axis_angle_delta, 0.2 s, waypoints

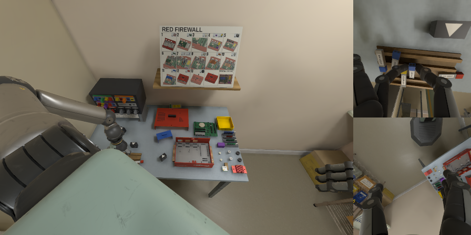R 384 -271 1329, 0 0 -100, 0 100 0, 126, tips 0 -75 145, 23 74 147, 0 74 147, -23 74 147. L 209 509 896, -13 1 -99, 50 -86 -8, 14, tips 0 16 145, 23 -103 129, 0 -15 146, -23 -103 129. Base. Camera 117 44 1656, 53 36 -76, 56 -83 0

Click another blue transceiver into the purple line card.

right position: 0.0 0.0 0.0; rotation: -0.06 -1.00 0.03 0.2
left gripper: 0.0; thumb: 0.0 -0.5 0.0; index: 0.0 0.1 0.0; middle: 0.0 0.5 0.0; ring: 0.0 0.0 0.0
base: 0.0 0.0 0.0
